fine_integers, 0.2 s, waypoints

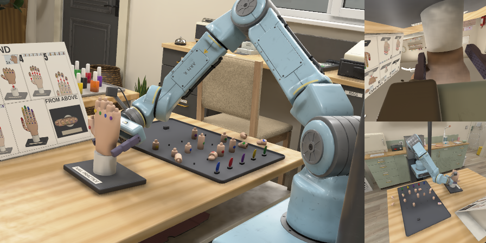R 584 141 82, 16 90 -41, -99 17 -1, 72. Base. Camera -269 901 466, 60 -75 -27, -76 -64 10
58400,14053,8163,-13662,16106,8682,7199,0,0,0

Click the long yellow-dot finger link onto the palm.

58600,14038,8157,-13666,16107,8684,7143,2,24,0
